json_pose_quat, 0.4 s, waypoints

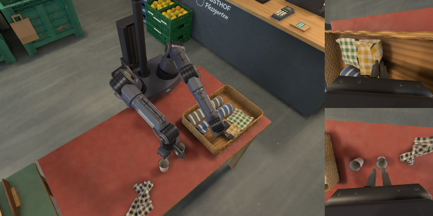R 603 -269 191, -1 0 -100, 17 -99 -1, 16. L 634 146 36, 1 50 -87, 0 -87 -50, 3. Base. Camera 956 -558 1216, -48 35 -80, 60 80 -1
{"right": {"position": [0.603, -0.269, 0.191], "rotation": [0.002, -0.997, -0.083, 0.003], "gripper": 0.016}, "left": {"position": [0.634, 0.146, 0.036], "rotation": [0.258, -0.966, 0.002, -0.004], "gripper": 0.003}, "base": [0.000, 0.000, 0.000]}

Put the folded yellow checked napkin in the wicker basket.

{"left": {"position": [0.634, 0.140, 0.032], "rotation": [0.258, -0.966, 0.003, -0.003], "gripper": 0.004}}
